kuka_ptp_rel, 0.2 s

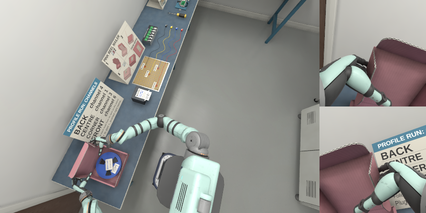R joints 50 28 -34 93 38 -53 114, 626 -12 202, 31 85 -42, 94 -35 0, 62, tips 13 -11 103, 12 92 103, 5 36 61. L joints 41 41 -24 98 54 -48 100, 624 139 204, 34 -84 -42, -93 -37 0, 62, tips 13 11 103, 12 -92 103, 5 -36 62. Torso joints 282. Base. Camera 209 -79 1175, 12 -32 -94, -94 -33 0

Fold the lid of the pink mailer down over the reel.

R: PTP_REL {A1 2.47, A2 3.98, A3 -3.44, A4 -1.99, A5 8.17, A6 6.61, A7 -6.96}
R: GRIP(60.8)
R: SET_middle({middle_x 0.0, middle_y 0.6, middle_z 1.2})
L: PTP_REL {A1 1.98, A2 3.30, A3 -2.90, A4 -2.63, A5 10.18, A6 4.91, A7 -9.66}
L: GRIP(60.9)
